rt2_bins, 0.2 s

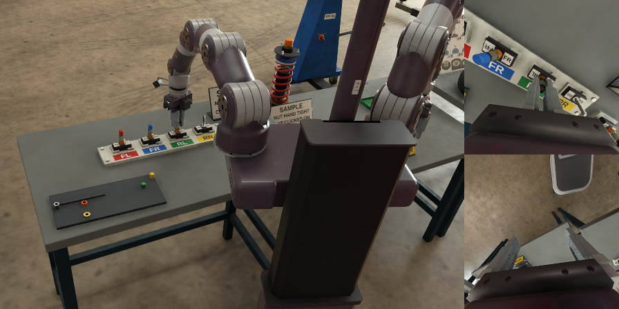R 269 -366 229, 0 0 -100, 0 100 0, 94. L 544 322 73, 0 0 -100, 68 -73 0, 14. Base. Camera -859 378 1013, 78 -15 -60, -12 -99 9

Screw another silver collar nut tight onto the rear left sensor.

0 128 128 128 128 128 128 0 128 128 128 128 128 100 232 128 128 128
